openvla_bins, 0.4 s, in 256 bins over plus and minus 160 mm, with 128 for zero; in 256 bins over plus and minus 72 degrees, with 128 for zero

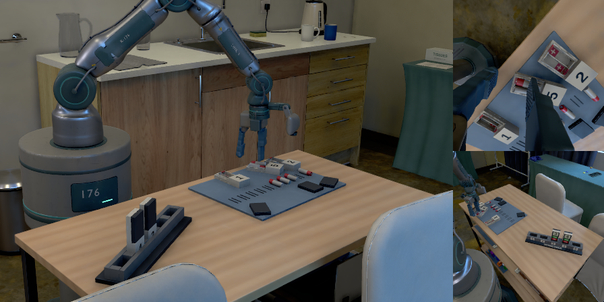R 106 18 1985, 2 95 31, 94 9 -33, 55. Base. Camera 697, 2 -95 -32

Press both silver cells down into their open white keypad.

126 143 133 128 128 128 158 128 128 128
